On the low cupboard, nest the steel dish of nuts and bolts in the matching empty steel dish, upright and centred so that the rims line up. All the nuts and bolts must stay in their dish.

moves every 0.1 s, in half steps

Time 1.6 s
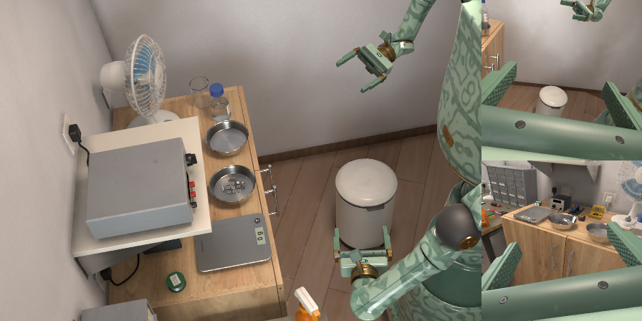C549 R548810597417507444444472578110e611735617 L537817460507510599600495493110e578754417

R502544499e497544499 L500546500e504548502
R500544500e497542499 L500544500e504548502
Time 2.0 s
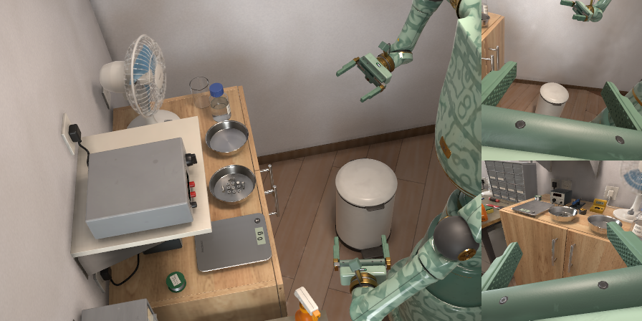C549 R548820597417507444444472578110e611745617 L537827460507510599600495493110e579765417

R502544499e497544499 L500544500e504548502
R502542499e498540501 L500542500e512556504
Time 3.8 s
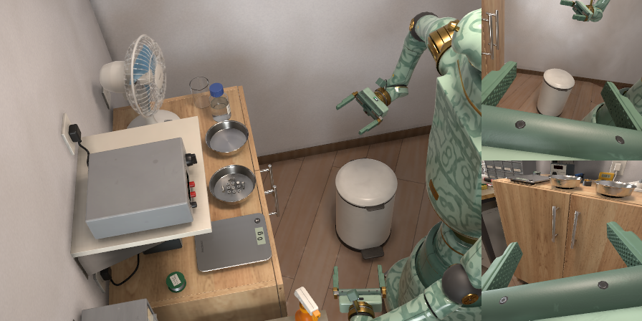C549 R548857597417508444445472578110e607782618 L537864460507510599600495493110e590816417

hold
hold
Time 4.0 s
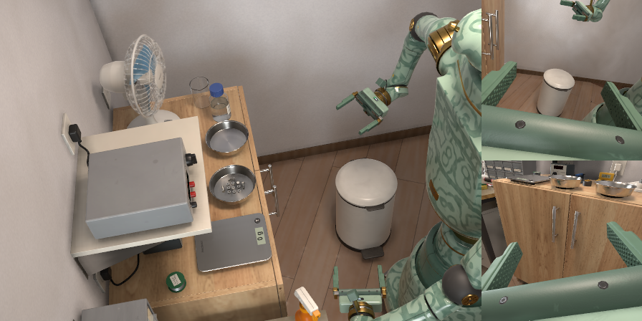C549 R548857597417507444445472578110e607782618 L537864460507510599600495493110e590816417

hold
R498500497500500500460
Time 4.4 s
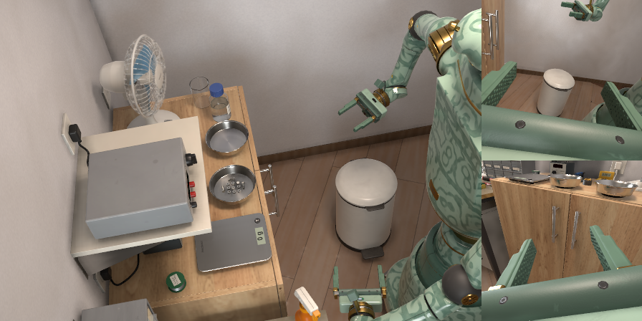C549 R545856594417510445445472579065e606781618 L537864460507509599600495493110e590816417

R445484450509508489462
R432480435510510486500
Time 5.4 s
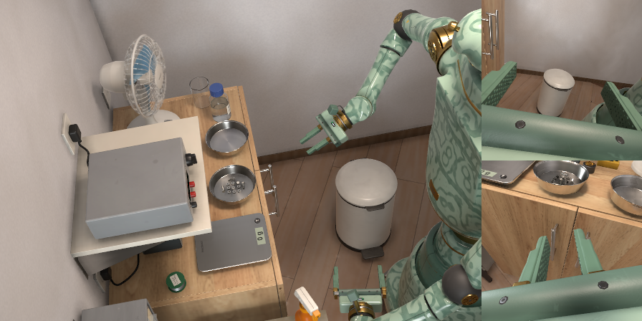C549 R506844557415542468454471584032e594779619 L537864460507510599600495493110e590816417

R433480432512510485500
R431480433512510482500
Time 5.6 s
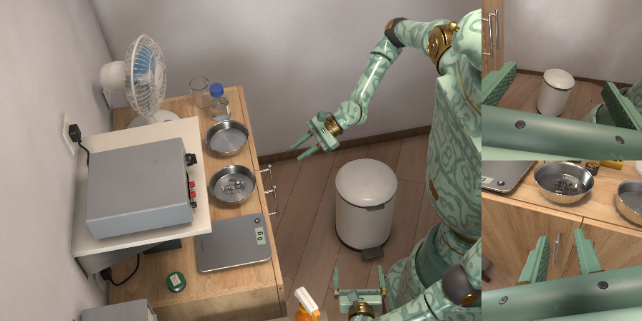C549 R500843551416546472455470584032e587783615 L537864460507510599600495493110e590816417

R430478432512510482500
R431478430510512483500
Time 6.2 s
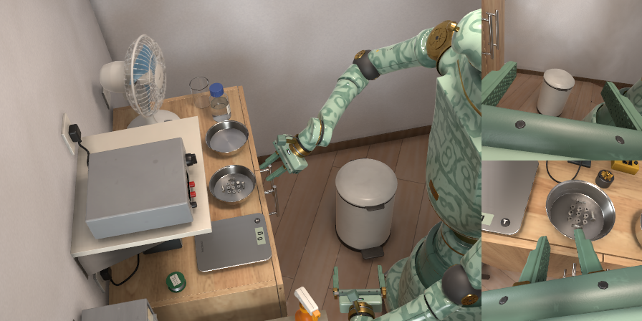C549 R474836526425565491460467586032e560793592 L537864460507510599600495493110e590816417

R424508440510510483500
R425526449510512483500
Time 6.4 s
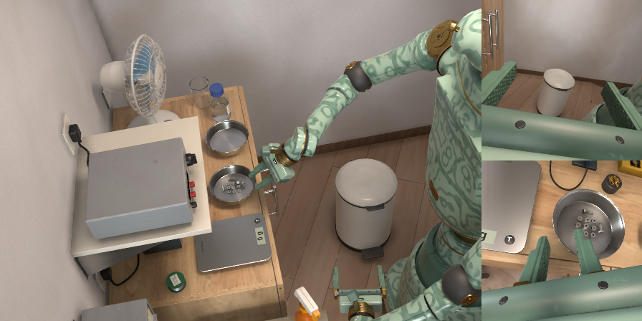C549 R467837521428569495461466585032e552793581 L537864460507510599600495493110e590816417

R440538468508510487500
R461542485506508491500
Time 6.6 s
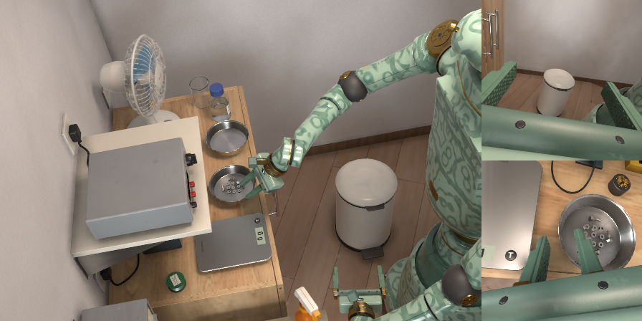C549 R460841516432573500462465585032e546792570 L537864460507509599600495493110e590816417

R480528499
hold
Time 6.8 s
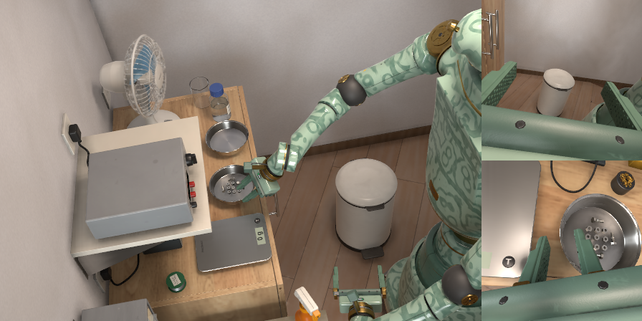C549 R457845516433574502463464586032e544792565 L537864460507509599600495493110e590816417

hold
hold
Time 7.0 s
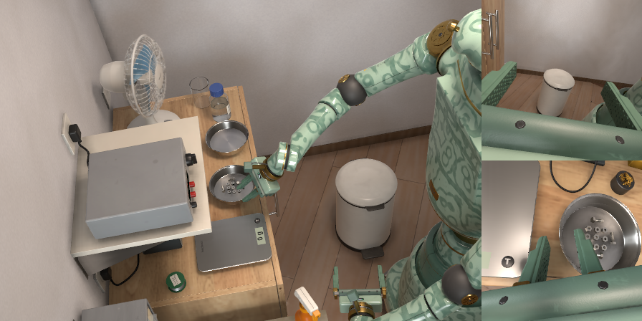C549 R457845516433574502463464586032e545792566 L537864460507509599600495493110e590816417

hold
R498512501
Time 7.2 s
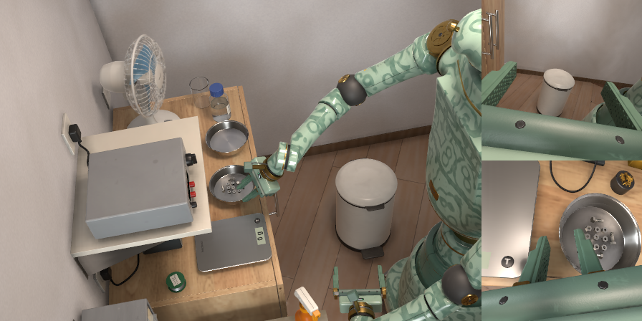C549 R457845516433574502463464586032e545792566 L537864460507509599600495493110e590816417

R495524503
R493532504
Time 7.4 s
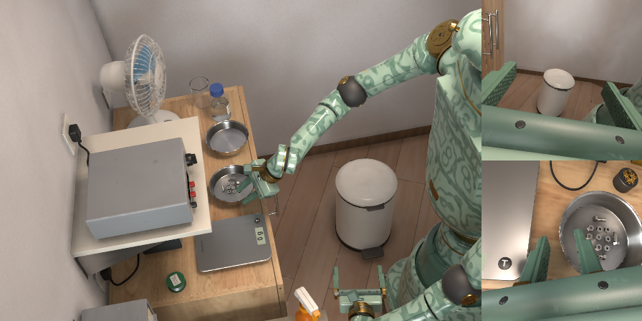C549 R456848517433574502463464586032e545793565 L537864460507509599600495493110e590816417

R490534507
R490530507
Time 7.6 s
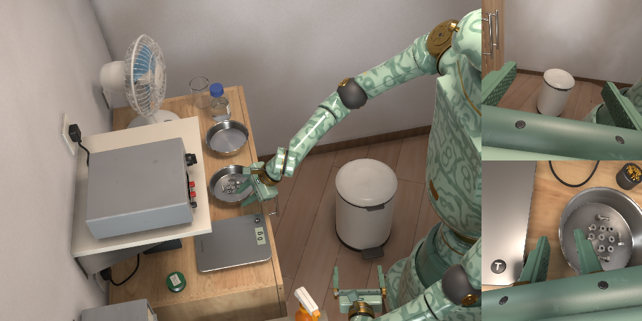C549 R455851517433574502463464586032e545793563 L537864460507509599600495493110e590816417

R492522506
R496512505
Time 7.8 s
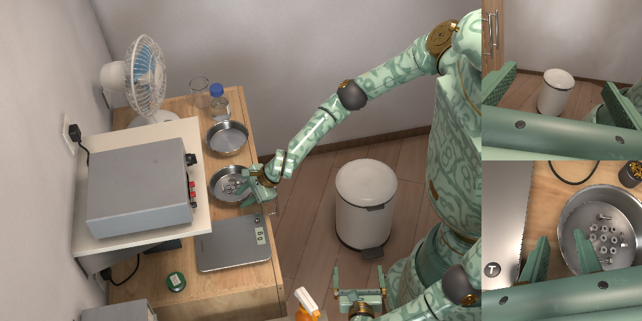C549 R454854518433574502463464586032e544793562 L537864460507509599600495493110e590816417

hold
R502500499
hold
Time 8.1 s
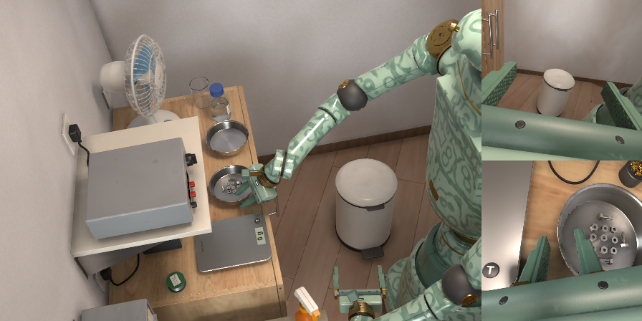C549 R454855518433574502463464586032e544793561 L537864460507509599600495493110e590816417

hold
hold
R501498502500500500468
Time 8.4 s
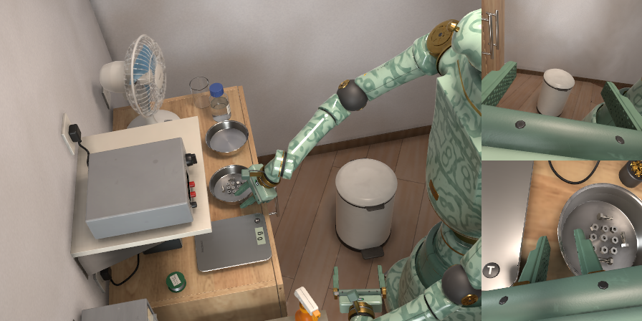C549 R454855518433574502463464586032e544793561 L537864460507509599600495493110e590816417

hold
hold
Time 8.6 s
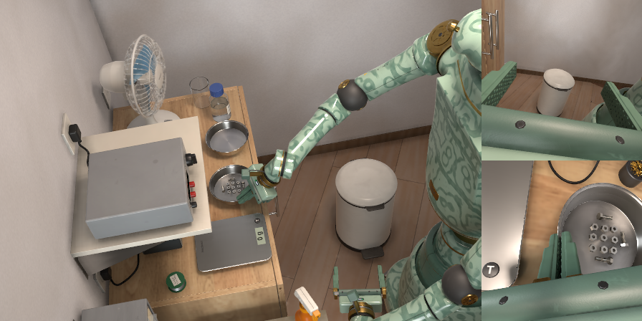C549 R454855518433574502463464586003e544793561 L537864460507509599600495493110e590816417

hold
R500498500
hold
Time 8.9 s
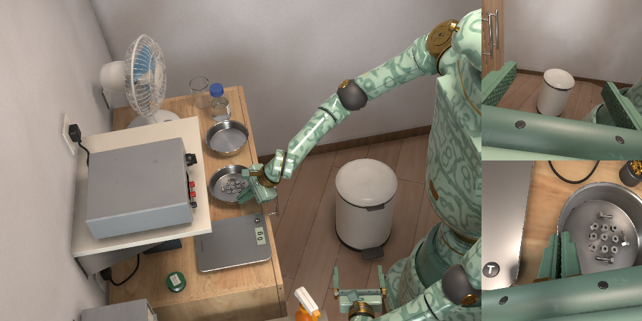C549 R454855518433574502463465586003e544793562 L537864460507509599600495493110e590816417

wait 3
R499498498
hold
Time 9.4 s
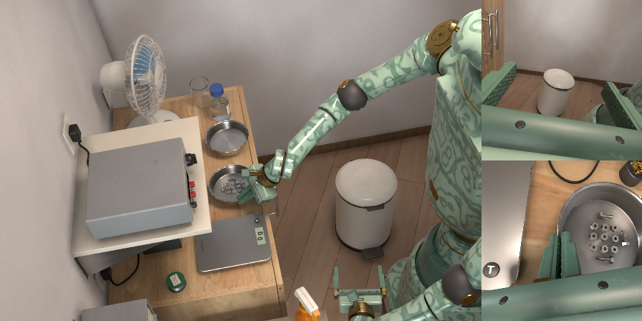C549 R454855518433574502463465586003e544793561 L537864460507509599600495493110e590816417

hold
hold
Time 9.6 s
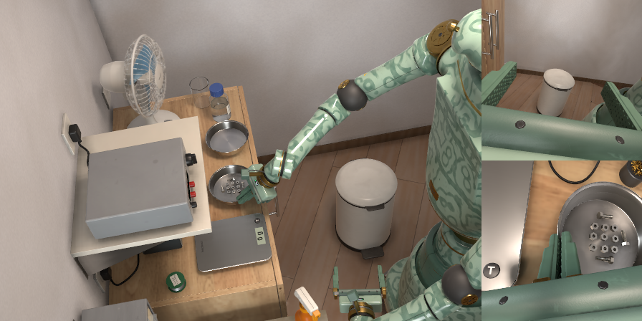C549 R454855518433574502463465586003e544793561 L537864460507509599600495493110e590816417

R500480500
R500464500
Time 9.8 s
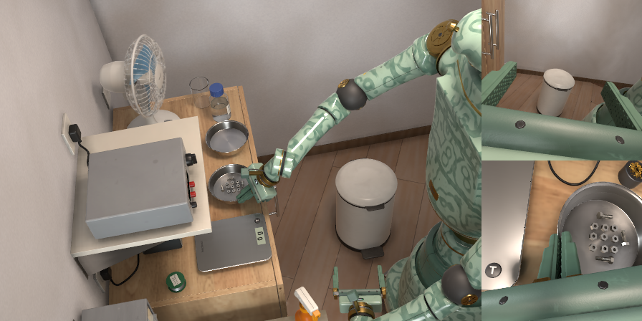C549 R454853518433575502463465586003e544793562 L537864460507509599600495493110e590816417

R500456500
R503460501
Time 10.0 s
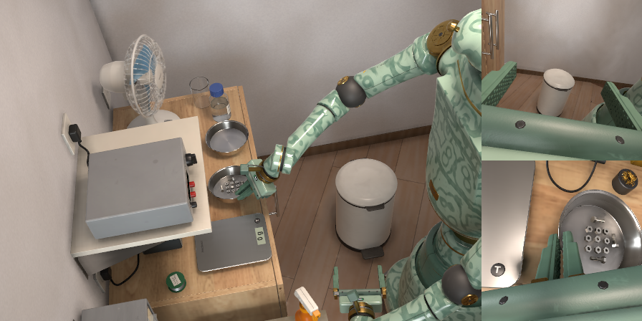C549 R454849518433574502463464586006e544792563 L537864460507509599600495493110e590816417

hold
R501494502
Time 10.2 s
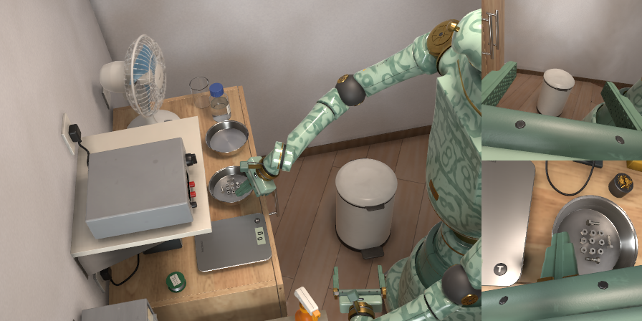C549 R454846518433574502463464586000e544791565 L537864460507509599600495493110e590816417

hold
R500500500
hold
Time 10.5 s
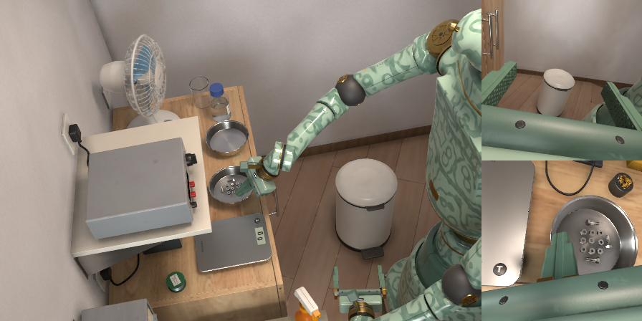C549 R454846518433574502463464586000e544791565 L537864460507509599600495493110e590816417

hold
R500498500500500500532
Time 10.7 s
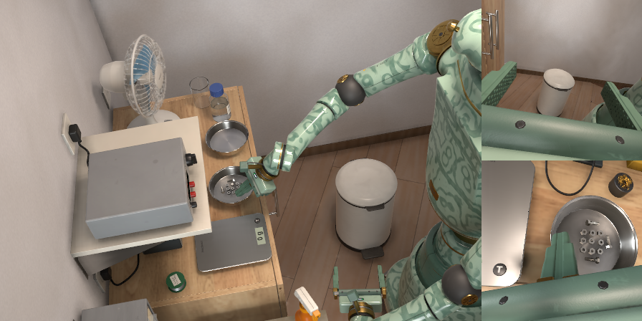C549 R454846518433574502463464586000e544791564 L537864460507509599600495493110e590816417

hold
hold
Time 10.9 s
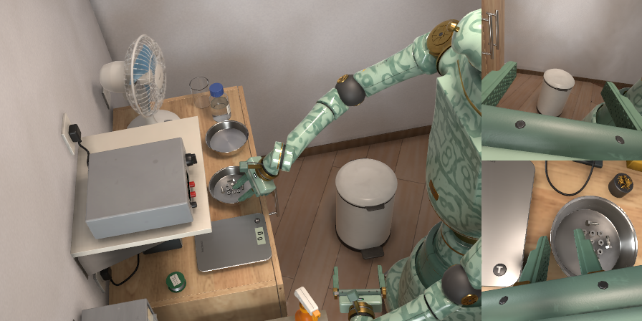C549 R454846518433574502463464586032e543791564 L537864460507509599600495493110e590816417

hold
R502502499
R502510496
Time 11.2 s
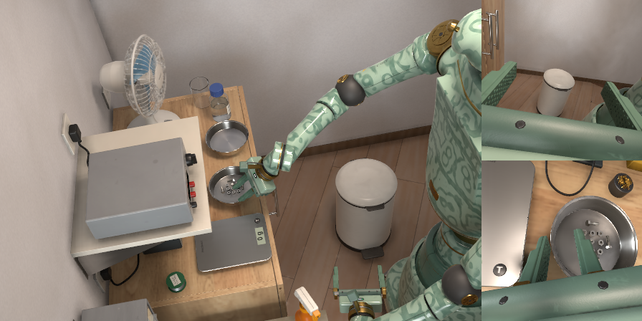C549 R454846518433574502463464586032e543791564 L537864460507509599600495493110e590816417

R503520493
R503526493
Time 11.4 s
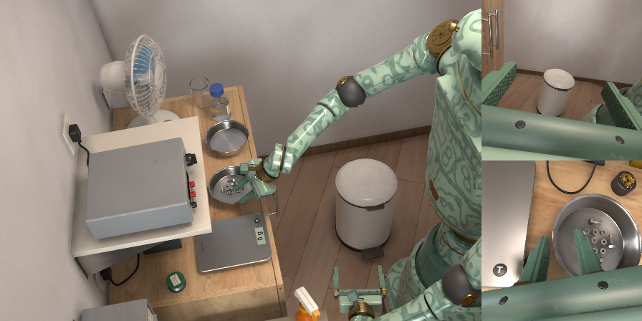C549 R454848517433574502463464586032e544792563 L537864460507509599600495493110e590816417

R501528497
R498526501
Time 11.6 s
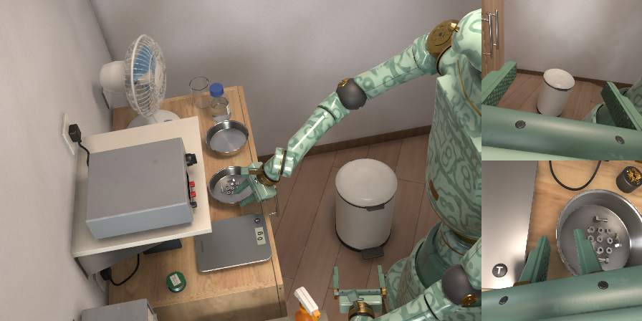C549 R454851516433574502463464586032e544793562 L537864460507509599600495493110e590816417

R500522500
R502512499
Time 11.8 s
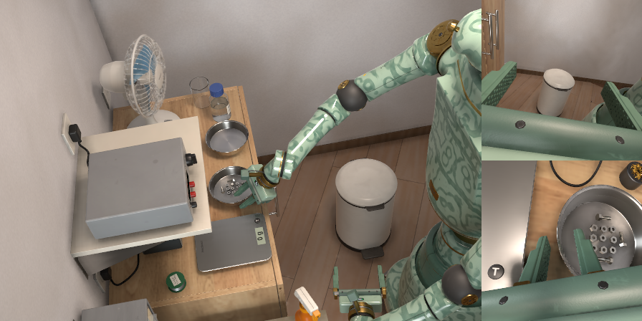C549 R454854517433574502463464586032e544793560 L537864460507509599600495493110e590816417

hold
hold
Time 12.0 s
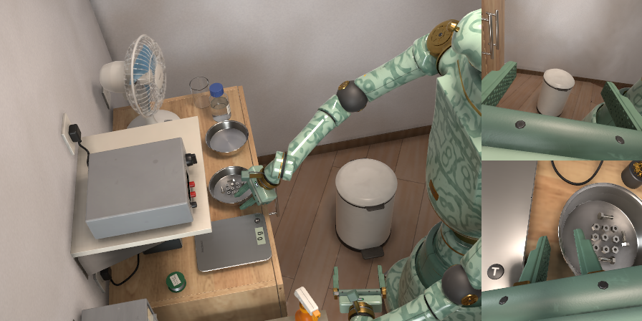C549 R454855516433574502463464586032e544793560 L537864460507509599600495493110e590816417

R501498502500500500468
hold
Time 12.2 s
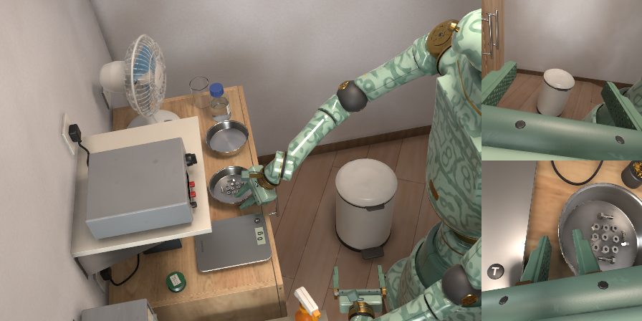C549 R454855517433574502463464586029e544793560 L537864460507509599600495493110e590816417

hold
hold
